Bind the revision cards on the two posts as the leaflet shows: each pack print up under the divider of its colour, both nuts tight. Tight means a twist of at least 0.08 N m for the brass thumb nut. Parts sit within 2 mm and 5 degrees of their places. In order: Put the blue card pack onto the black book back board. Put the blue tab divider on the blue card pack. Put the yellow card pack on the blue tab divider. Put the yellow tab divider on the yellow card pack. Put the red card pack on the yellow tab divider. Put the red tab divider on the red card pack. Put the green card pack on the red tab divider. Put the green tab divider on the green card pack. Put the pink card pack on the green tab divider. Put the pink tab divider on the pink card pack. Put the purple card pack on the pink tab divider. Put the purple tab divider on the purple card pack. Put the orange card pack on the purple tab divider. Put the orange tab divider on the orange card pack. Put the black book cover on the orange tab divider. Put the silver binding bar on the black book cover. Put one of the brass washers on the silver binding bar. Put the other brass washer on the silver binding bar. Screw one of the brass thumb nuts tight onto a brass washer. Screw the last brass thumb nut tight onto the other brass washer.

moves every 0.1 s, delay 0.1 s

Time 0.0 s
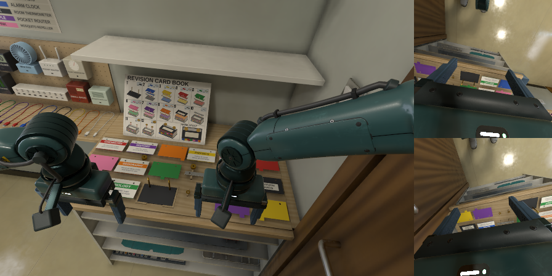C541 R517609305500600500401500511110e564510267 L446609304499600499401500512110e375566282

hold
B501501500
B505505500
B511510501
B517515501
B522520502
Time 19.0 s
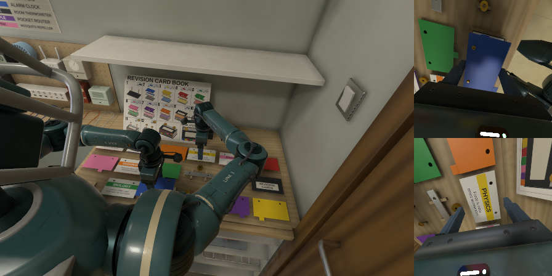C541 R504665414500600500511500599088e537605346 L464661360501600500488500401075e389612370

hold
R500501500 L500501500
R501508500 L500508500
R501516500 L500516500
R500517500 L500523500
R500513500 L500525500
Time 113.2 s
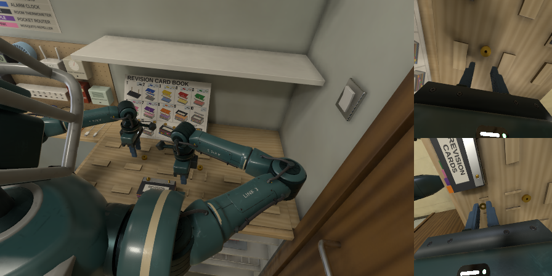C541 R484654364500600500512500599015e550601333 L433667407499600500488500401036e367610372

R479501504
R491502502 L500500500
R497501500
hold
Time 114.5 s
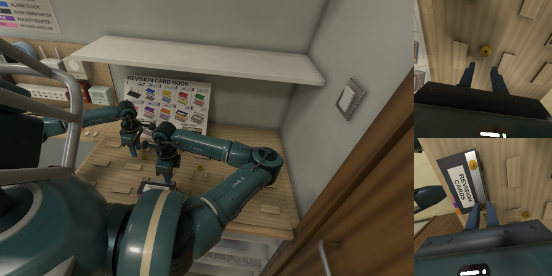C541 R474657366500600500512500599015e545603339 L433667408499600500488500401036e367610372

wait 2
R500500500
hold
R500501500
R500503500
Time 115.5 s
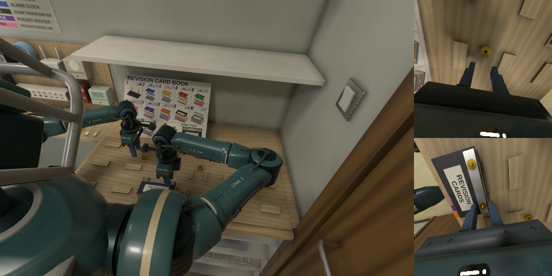C541 R474661366500600500512500599026e545604339 L433667408499600500488500401036e367610372

R500498500500500500510
R501490501
R505483504
R517483514
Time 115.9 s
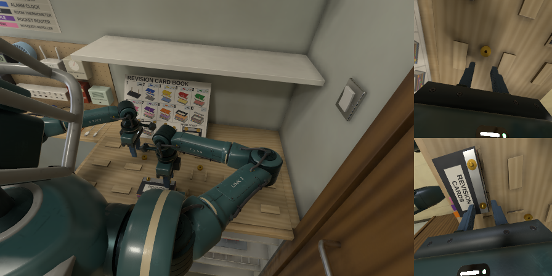C541 R475657367500600500511500599036e545602339 L433667408499600500488500401036e367610372

R529489523
R537496530 L503497500
R540504532 L506494499
R541511533 L514495498
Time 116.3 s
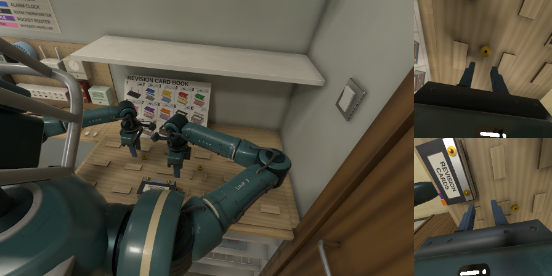C541 R489655379500600499512501599036e549601334 L434666407499600500488500401036e368610372

R541515532 L519499497
R539517531 L516504498
R535518527 L508506499
R523517519 L503505500
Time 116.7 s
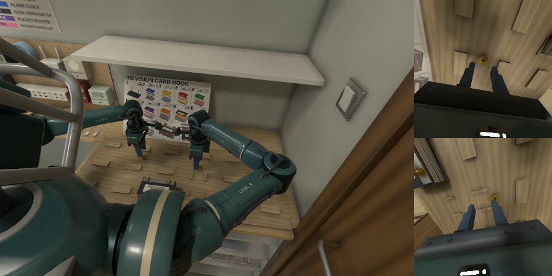C541 R503661390500600499512501599036e550603332 L440666407499600500488500401036e374610372

R512514510
R504508504
R501503501
hold
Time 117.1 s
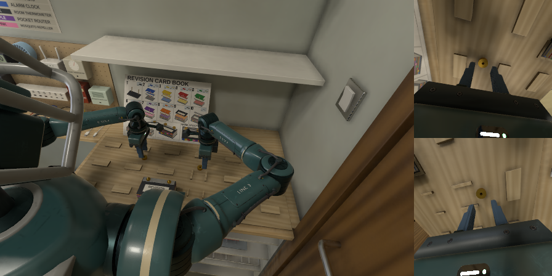C541 R508666395500600499511501599036e550604333 L441667407499600500488500401036e374610372

hold
hold
L500508500
L500515500
L500516500
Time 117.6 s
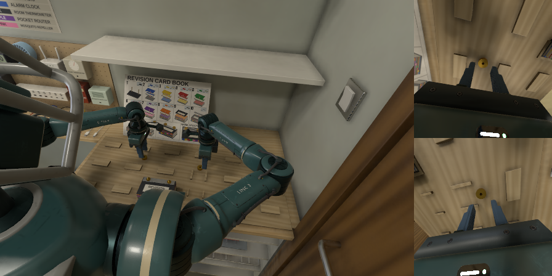C541 R508666394500600500511500599036e550604333 L440669407499600500488500401036e374611372

L501512500500500499483
L500507500
L499502500500500500500
L500500500
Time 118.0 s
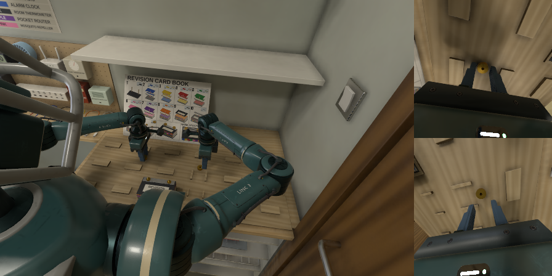C541 R508666394500600500511500599036e550604333 L440673407500600500488500401025e374613371

L501498500
L501490499
L501480496500497500492
L504472487500482500500
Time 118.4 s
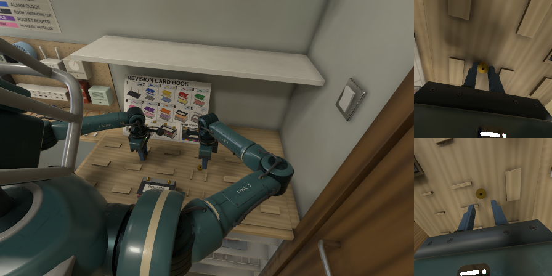C541 R508666395500600500511500599036e550604333 L441671406499600500488500401024e374611372

L508470477499466500500
L509475473499456500500
L509482472499453500500
L509486473500452500500
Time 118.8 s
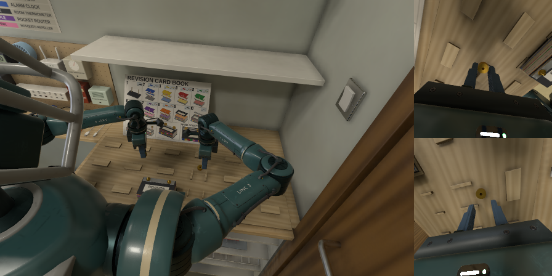C541 R508666394500600500511500599036e550604333 L444660397500600500537500407024e373609372

L509488474500452501500
L509490474499452500500
L509492473499453500500
L510494471499453500500e505499500
